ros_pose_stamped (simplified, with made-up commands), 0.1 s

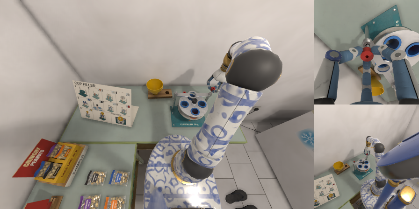R 488 -210 254, 0 1 -100, -51 86 1, 21, tips 0 -18 146, 17 9 146, -16 10 146. Base. Camera 12 151 758, 57 1 -82, 1 -100 0
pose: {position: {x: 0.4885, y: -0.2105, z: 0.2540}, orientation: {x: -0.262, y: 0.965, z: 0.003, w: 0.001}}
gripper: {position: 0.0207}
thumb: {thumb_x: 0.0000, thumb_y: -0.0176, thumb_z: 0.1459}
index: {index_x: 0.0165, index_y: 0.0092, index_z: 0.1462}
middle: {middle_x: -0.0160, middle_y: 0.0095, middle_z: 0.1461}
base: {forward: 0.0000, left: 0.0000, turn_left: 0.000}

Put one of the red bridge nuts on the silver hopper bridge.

pose: {position: {x: 0.4866, y: -0.2105, z: 0.2498}, orientation: {x: -0.262, y: 0.965, z: 0.003, w: 0.002}}
gripper: {position: 0.0062}
thumb: {thumb_x: 0.0000, thumb_y: -0.0057, thumb_z: 0.1400}
index: {index_x: 0.0014, index_y: 0.0012, index_z: 0.1381}
middle: {middle_x: -0.0011, middle_y: 0.0004, middle_z: 0.1383}
base: {forward: 0.0000, left: -0.0001, turn_left: 0.000}
